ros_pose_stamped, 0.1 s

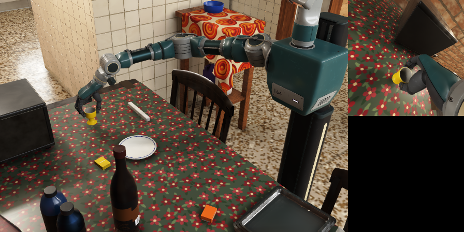R 596 -569 75, 0 0 -100, 97 -25 0, 39, tips 14 21 124, 24 75 125, 7 74 125, -9 40 59, -21 39 53. Camera 1032 652 856, -49 -69 -54, -82 58 0
pose: {position: {x: 0.5956, y: -0.5687, z: 0.0755}, orientation: {x: 0.792, y: 0.611, z: 0.001, w: 0.000}}
gripper: {position: 0.0388}
thumb: {thumb_x: 0.0143, thumb_y: 0.0210, thumb_z: 0.1239}
index: {index_x: 0.0239, index_y: 0.0754, index_z: 0.1254}
middle: {middle_x: 0.0066, middle_y: 0.0742, middle_z: 0.1246}
ring: {ring_x: -0.0095, ring_y: 0.0402, ring_z: 0.0585}
little: {little_x: -0.0210, little_y: 0.0393, little_z: 0.0530}

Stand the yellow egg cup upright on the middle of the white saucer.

pose: {position: {x: 0.5884, y: -0.5455, z: 0.0913}, orientation: {x: 0.773, y: 0.634, z: 0.001, w: 0.000}}
gripper: {position: 0.0241}
thumb: {thumb_x: 0.0169, thumb_y: 0.0394, thumb_z: 0.1200}
index: {index_x: 0.0225, index_y: 0.0634, index_z: 0.1234}
middle: {middle_x: 0.0065, middle_y: 0.0665, middle_z: 0.1227}
ring: {ring_x: -0.0105, ring_y: 0.0412, ring_z: 0.0569}
little: {little_x: -0.0210, little_y: 0.0404, little_z: 0.0514}
